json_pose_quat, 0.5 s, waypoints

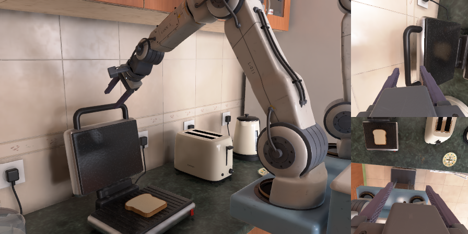R 545 -103 1464, 0 0 -100, 0 -100 0, 80. L 894 182 1306, 78 2 -62, -61 -11 -78, 50. Camera 67 736 1439, 68 -71 -20, -72 -69 0
{"right": {"position": [0.545, -0.103, 1.464], "rotation": [0.000, 1.000, 0.000, 0.000], "gripper": 0.080}, "left": {"position": [0.894, 0.182, 1.306], "rotation": [0.298, -0.675, 0.596, -0.318], "gripper": 0.050}}

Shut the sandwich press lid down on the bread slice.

{"left": {"position": [0.975, 0.182, 1.250], "rotation": [0.312, -0.644, 0.616, -0.329]}}
